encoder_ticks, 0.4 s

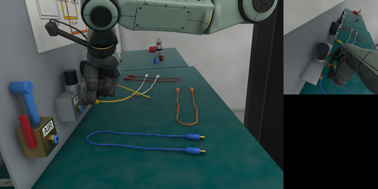R joints 27 11 86 -29 -95 115, 485 -320 76, 32 -8 -95, -73 -65 -19, 0, tips 19 46 127, 27 69 130, 8 54 76, -13 52 67. Torso joints 779. Base. Camera 720 157 280, -62 -71 -34, -73 68 -8
2354,2178,3030,1714,971,3353,0,19,46,127,27,69,130,8,54,76,-13,52,67,779,0,0,2048

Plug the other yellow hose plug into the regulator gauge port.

2354,2177,3047,1714,959,3342,0,20,42,127,27,71,130,8,54,76,-13,52,67,779,0,0,2048
